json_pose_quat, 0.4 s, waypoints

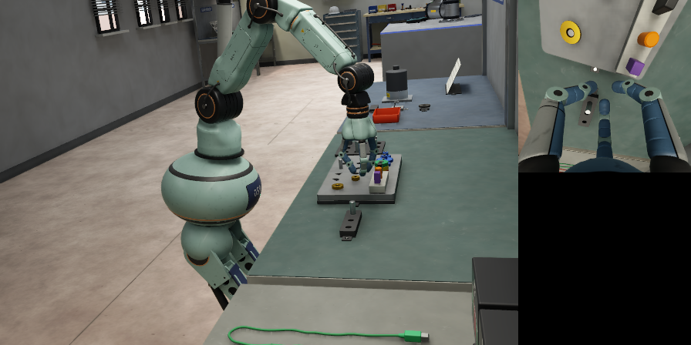R 445 -218 88, -1 1 -100, 97 -24 -1, 26, tips 0 -21 147, 18 11 147, -18 10 146. Base. Camera 627 -1763 572, -28 92 -29, 96 26 -11
{"arm": {"position": [0.445, -0.218, 0.088], "rotation": [0.005, -0.787, -0.616, 0.000], "gripper": 0.026, "thumb": [0.000, -0.021, 0.147], "index": [0.018, 0.011, 0.147], "middle": [-0.018, 0.010, 0.146]}, "base": [0.000, 0.000, 0.000]}

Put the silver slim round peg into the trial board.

{"arm": {"position": [0.432, -0.315, 0.073], "rotation": [0.003, -0.787, -0.616, 0.002], "gripper": 0.027, "thumb": [0.000, -0.022, 0.146], "middle": [-0.019, 0.011, 0.147]}}
